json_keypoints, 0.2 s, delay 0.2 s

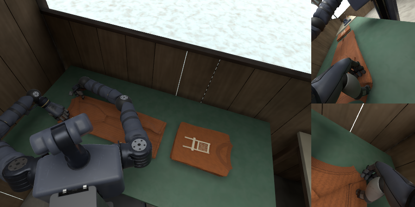R 676 98 18, -3 -3 -100, 74 67 -4, 35, tips 15 22 124, 21 72 125, 4 72 125, -13 73 122, -27 74 109. L 495 212 18, -3 -6 -100, 51 86 -7, 35, tips 15 -22 124, 21 -72 125, 4 -72 125, -12 -73 122, -28 -75 109. Base. Camera -233 -172 1078, 57 -19 -80, -22 -97 7
{"right": {"points": [679.7, 101.2, 138.2, 655.0, 79.4, 19.5, 696.2, 116.5, 17.1], "thumb": [14.7, 21.6, 124.1], "index": [20.8, 71.9, 125.2], "middle": [4.0, 72.2, 124.7], "ring": [-12.6, 72.7, 121.9], "little": [-27.3, 74.0, 109.5]}, "left": {"points": [497.9, 219.8, 138.0, 508.4, 235.9, 16.5, 480.6, 188.6, 20.2], "thumb": [15.2, -22.1, 124.0], "index": [21.0, -72.3, 125.0], "middle": [4.1, -72.0, 125.2], "ring": [-12.2, -72.6, 121.8], "little": [-28.0, -75.1, 108.9]}, "base": [0.0, 0.0, 0.000]}

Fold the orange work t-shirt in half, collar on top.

{"right": {"points": [679.9, 101.6, 134.0, 655.1, 79.7, 15.3, 696.4, 116.9, 12.9], "thumb": [14.9, 21.2, 124.1], "little": [-27.2, 74.2, 109.4]}, "left": {"points": [497.5, 219.5, 134.6, 508.1, 235.7, 13.0, 480.3, 188.3, 16.8], "thumb": [15.4, -22.0, 124.0], "index": [21.0, -71.4, 125.1], "middle": [4.1, -71.3, 125.0], "ring": [-12.2, -72.5, 121.9], "little": [-28.0, -74.9, 108.9]}, "base": [-0.1, 0.0, 0.000]}
